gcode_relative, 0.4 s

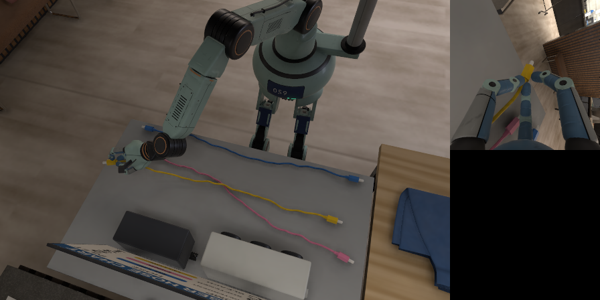R 571 -461 916, 11 -82 -56, -82 -40 42, 11, tips 0 -9 145, 18 10 147, -8 7 149. Base. Camera 966 104 1864, -48 -21 -85, -30 95 -7

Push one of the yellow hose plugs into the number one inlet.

G91 G1 X0.6 Y-2.4 Z10.9 A0.0 B0.0 C6.0 S0.0
